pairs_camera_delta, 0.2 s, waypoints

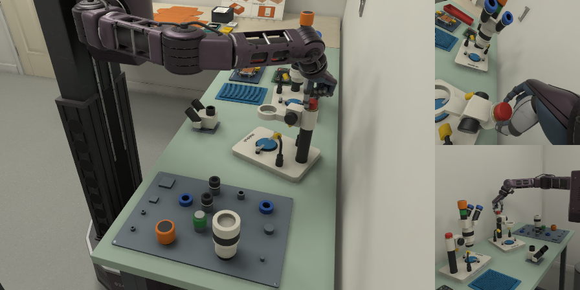R 249 -114 907, -4 81 58, 75 -36 56, 22, tips 10 15 105, 17 63 106, 6 38 58, -8 35 52, -19 34 47. Base. Camera 651, 0 -81 -59

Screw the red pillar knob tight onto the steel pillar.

position x=+0 y=+0 z=+0 grip=-9 thumb thumb_x=-15 thumb_y=+7 thumb_z=-1 index index_x=+13 index_y=-7 index_z=-1 middle middle_x=+0 middle_y=+0 middle_z=-1 little little_x=+0 little_y=+0 little_z=+0 | base forward=+0 left=+0 turn_left=+0.0
